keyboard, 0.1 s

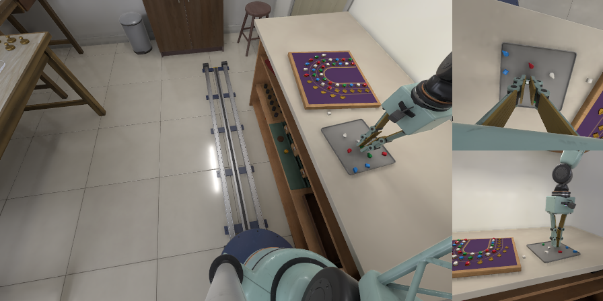R 527 580 337, 0 100 0, -25 0 97, 11. Base. Camera 625, 0 88 47, 100 0 0

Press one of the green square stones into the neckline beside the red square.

> r7 w14 q2 x11
